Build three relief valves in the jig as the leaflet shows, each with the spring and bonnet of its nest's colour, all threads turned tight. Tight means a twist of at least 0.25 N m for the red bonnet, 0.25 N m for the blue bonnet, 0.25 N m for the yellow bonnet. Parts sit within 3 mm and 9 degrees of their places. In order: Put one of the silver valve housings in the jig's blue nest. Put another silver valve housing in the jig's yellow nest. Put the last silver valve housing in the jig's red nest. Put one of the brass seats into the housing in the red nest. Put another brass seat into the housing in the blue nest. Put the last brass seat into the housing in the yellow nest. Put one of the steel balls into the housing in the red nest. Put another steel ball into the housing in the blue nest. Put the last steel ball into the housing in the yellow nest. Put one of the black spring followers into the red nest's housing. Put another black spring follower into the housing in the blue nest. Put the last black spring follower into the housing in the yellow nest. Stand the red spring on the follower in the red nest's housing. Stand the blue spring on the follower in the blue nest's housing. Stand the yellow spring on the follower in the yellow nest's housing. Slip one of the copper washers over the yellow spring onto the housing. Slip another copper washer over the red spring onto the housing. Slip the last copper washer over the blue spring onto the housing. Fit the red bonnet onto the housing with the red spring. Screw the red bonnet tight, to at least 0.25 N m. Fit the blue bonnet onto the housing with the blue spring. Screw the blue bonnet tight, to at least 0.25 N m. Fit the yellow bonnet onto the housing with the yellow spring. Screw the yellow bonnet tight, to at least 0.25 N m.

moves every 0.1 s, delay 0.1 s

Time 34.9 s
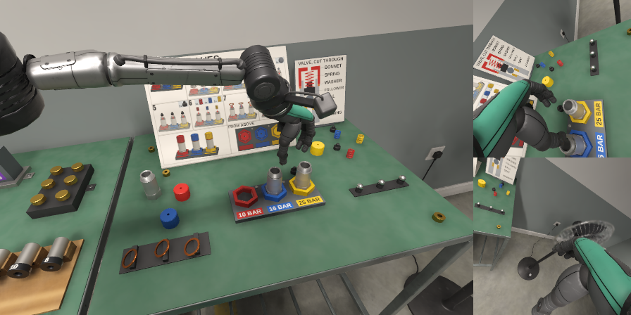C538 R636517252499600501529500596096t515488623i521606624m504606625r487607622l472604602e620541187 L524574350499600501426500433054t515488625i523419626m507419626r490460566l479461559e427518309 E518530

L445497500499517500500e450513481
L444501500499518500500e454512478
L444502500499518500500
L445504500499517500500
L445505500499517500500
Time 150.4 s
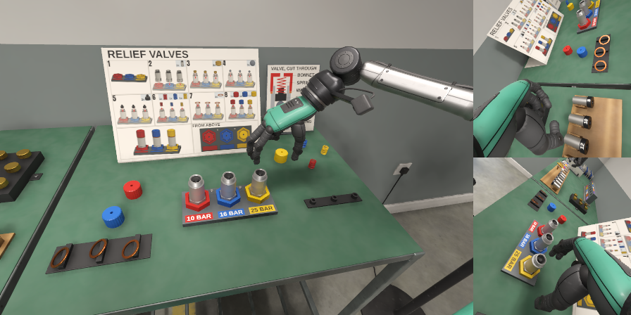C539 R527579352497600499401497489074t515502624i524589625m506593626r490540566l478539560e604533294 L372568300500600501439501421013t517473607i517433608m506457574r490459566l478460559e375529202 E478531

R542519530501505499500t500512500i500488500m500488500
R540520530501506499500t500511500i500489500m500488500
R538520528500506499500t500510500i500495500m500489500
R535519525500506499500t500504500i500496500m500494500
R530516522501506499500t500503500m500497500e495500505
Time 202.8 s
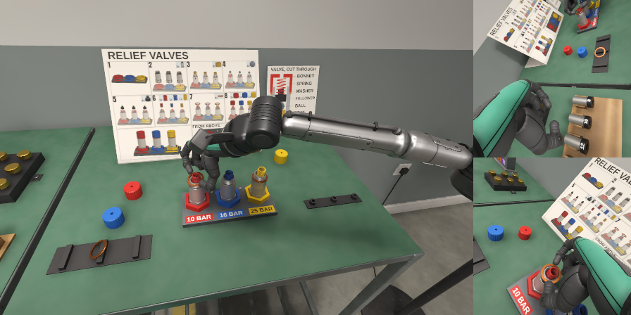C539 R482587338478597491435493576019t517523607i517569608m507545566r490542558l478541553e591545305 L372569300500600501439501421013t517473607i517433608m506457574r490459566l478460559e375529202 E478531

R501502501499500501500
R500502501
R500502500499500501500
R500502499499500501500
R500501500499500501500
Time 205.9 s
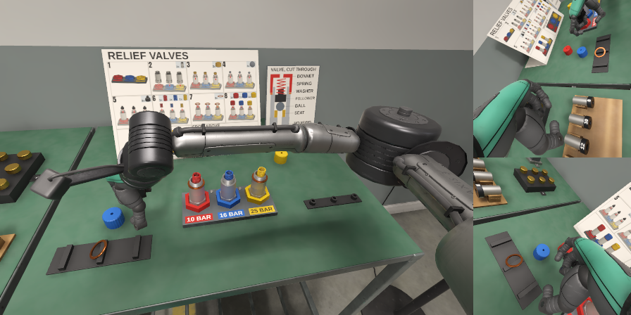C539 R451591316497599488435507575029t516517607i516577608m507544574r490540566l479539560e553545317 L372569300500600501439501421013t517473607i517433608m506457574r490459566l478460559e375529202 E478531

R476521482501500493500
R484520488501500493500
R493512494500500496500
hold
hold
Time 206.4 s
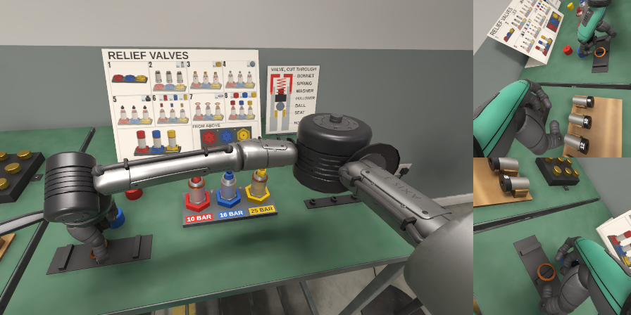C539 R440601307510599488436515575029t516517607i516577608m507544574r490540566l479539560e534548315 L372569300500600501439501421013t517473607i517433608m506457574r490459566l478460559e375529202 E478531

hold
R498503501498499498500
R497507501495499496500
R498509500
R499509500
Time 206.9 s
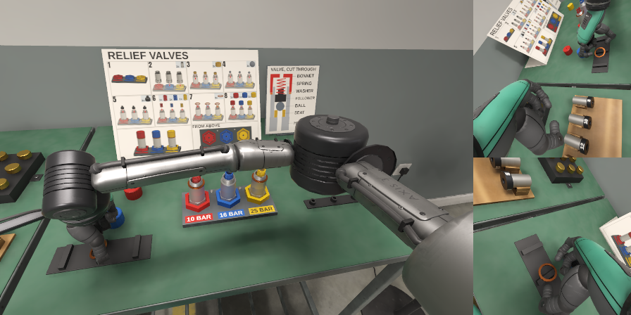C539 R439603307513598485436520574029t516517607i516577608m507544574r490540566l479539560e533548315 L372569300500600501439501421013t517473607i517433608m506457574r490459566l478460559e375530202 E478531

R500507500500500500500
R501504500
hold
R500501499
hold
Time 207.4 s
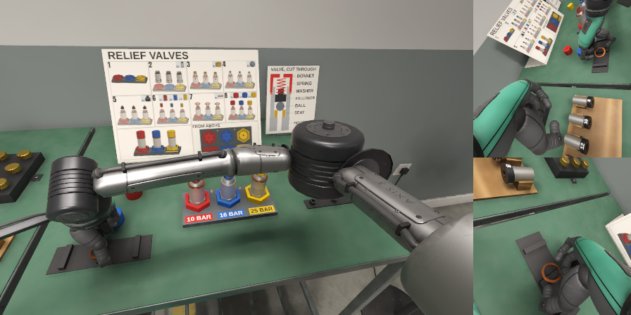C539 R439606307513598484436521574029t516517607i516577608m507544574r490540566l479539560e532550314 L372569300500600501439501421013t517473607i517433608m506457574r490459566l478460559e375529202 E478531

hold
Rt500502500i500497500
R500500500t500505500i500495500
hold
Rt501504500i501495500
Ri501495500
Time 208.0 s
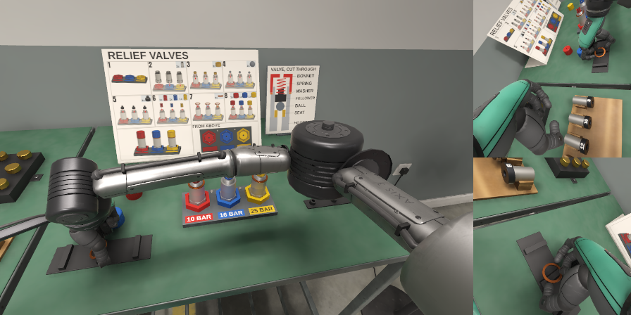C539 R439607307513598484436521574023t516520607i516573608m507544574r490540566l479539560e532550314 L372569300500600501439501421013t517473607i517433608m506457574r490459566l478460559e375529202 E478531

Rt500502500i500495500
Ri500498500
Rt499499499
Rt500501499i501497499m500500497r500500497l500500498
R501500500t500501499l501500497
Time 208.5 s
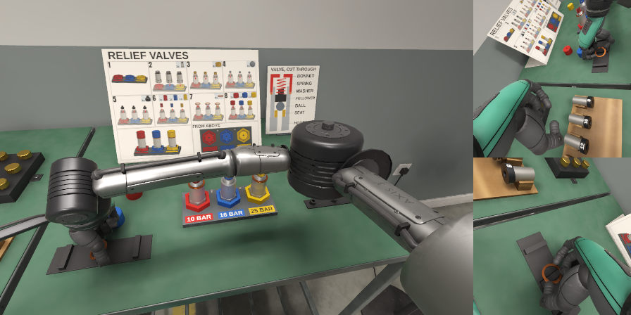C539 R439607307513598484436521574019t516522607i517569608m507544574r490540566l479539560e532550314 L372569300500600501439501421013t517473607i517433608m506457574r490459566l478460559e375529202 E478531

Rt501503500i501496499m500500497r500500497
Ri500496499m500500497r500500497l501501498
Rt500502500m500500497l500500498
Rm500500497r500501498l500501498
hold
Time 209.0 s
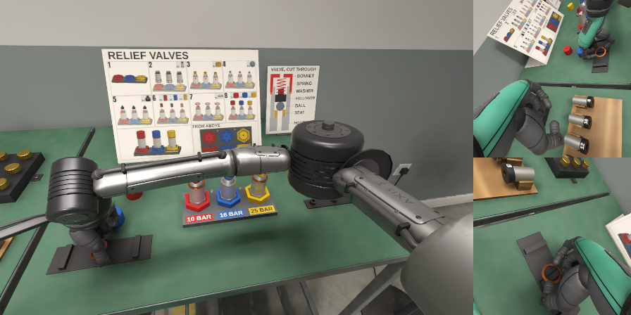C539 R439606307513598484436521574019t517523607i517569608m507544569r490540561l479540556e532550314 L372569300500600501439501421013t517473607i517433608m506457574r490459566l478460559e375530202 E478531

R500497500
R501493500
R501490500
R501487500
R506481503499500503500m500500501e511491504
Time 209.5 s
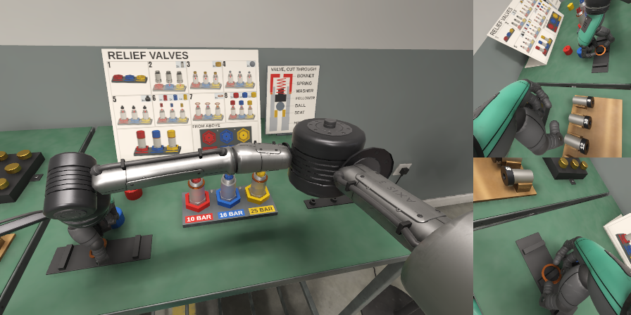C539 R439604307513598484436521574019t517523607i517569608m507544567r490541560l479541555e532549314 L372569300500600501439501421013t517473607i517433608m506457574r490459566l478460559e375529202 E478531

R514476508499501506500e524490507
R525473514498501507500e537492507
R533474518498501507500e546494505
R539476522498501507500e553495502
R542480524498500507500e556496498
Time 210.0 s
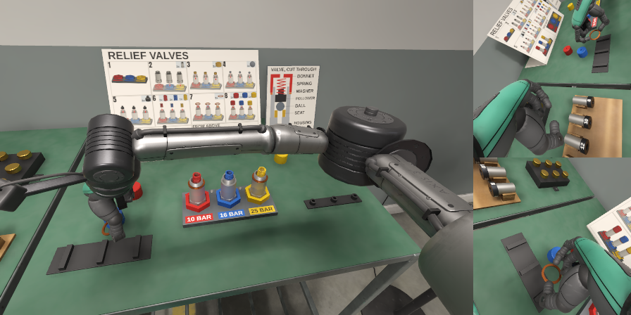C539 R449592312503598482435516574019t517523607i517569608m507544568r490541560l479541555e548545317 L372569300500600501439501421013t517473607i517433608m506457574r490459566l478460559e375529202 E478531

R543482525498500507500
R544483525498501507500
R545487525498501506500m500500499
R545489525498500506500
R545491525498500507500
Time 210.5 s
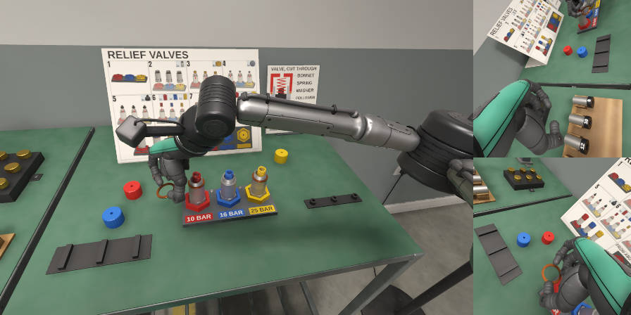C539 R472582326489597479434509575019t517523607i517569608m507544568r490541560l479541555e578543312 L372568300500600501439501421013t517473607i517433608m506457574r490459566l478460559e375529202 E478531

R544493525498501507500e543494474
R541497523498501507500
R536501521498500507500
R527509516498500507500
R518513511498501506500
